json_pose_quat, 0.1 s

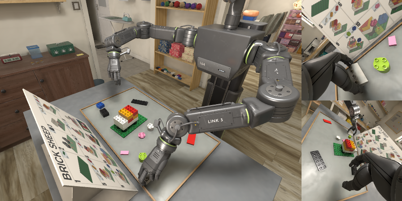R 539 -296 139, 0 -1 -100, 54 84 0, 44, tips 13 11 105, 20 68 105, 5 68 105, -8 34 56, -18 33 50. L 686 168 29, 0 0 -100, -100 -9 0, 66, tips 13 0 105, 20 -79 105, 5 -78 105, -8 -34 56, -18 -32 50. Base. Camera 864 376 535, -52 -62 -59, -77 63 1
{"right": {"position": [0.539, -0.296, 0.139], "rotation": [0.002, 0.279, 0.960, -0.002], "gripper": 0.044, "thumb": [0.013, 0.011, 0.105], "index": [0.020, 0.068, 0.105], "middle": [0.005, 0.068, 0.105], "ring": [-0.008, 0.034, 0.056], "little": [-0.018, 0.033, 0.050]}, "left": {"position": [0.686, 0.168, 0.029], "rotation": [0.002, -0.739, 0.674, 0.000], "gripper": 0.066, "thumb": [0.013, 0.000, 0.105], "index": [0.020, -0.079, 0.105], "middle": [0.005, -0.078, 0.105], "ring": [-0.008, -0.034, 0.056], "little": [-0.018, -0.032, 0.050]}, "base": [0.000, 0.000, 0.000]}

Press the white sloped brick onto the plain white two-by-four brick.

{"right": {"thumb": [0.013, 0.011, 0.104], "index": [0.020, 0.067, 0.105], "middle": [0.005, 0.067, 0.105], "little": [-0.018, 0.032, 0.050]}, "left": {"position": [0.686, 0.168, 0.027], "gripper": 0.056, "thumb": [0.013, -0.006, 0.105], "index": [0.020, -0.073, 0.105], "middle": [0.005, -0.073, 0.105], "ring": [-0.008, -0.034, 0.055]}}
